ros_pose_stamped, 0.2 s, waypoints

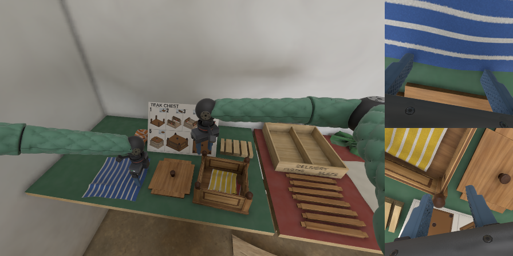R 671 -133 197, 0 0 -100, -33 95 0, 47. L 696 175 26, 1 0 -100, 96 -28 1, 95. Camera 152 -11 718, 79 -10 -60, -13 -99 0
right_pose: {position: {x: 0.6708, y: -0.1325, z: 0.1967}, orientation: {x: 0.166, y: -0.986, z: -0.002, w: 0.002}}
right_gripper: {position: 0.0468}
left_pose: {position: {x: 0.6965, y: 0.1754, z: 0.0259}, orientation: {x: 0.799, y: 0.601, z: 0.004, w: 0.002}}
left_gripper: {position: 0.0947}

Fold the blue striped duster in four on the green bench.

right_pose: {position: {x: 0.6705, y: -0.1325, z: 0.1969}, orientation: {x: 0.166, y: -0.986, z: -0.001, w: 0.002}}
left_pose: {position: {x: 0.6948, y: 0.1778, z: 0.0515}, orientation: {x: 0.794, y: 0.608, z: 0.004, w: 0.001}}
left_gripper: {position: 0.0887}
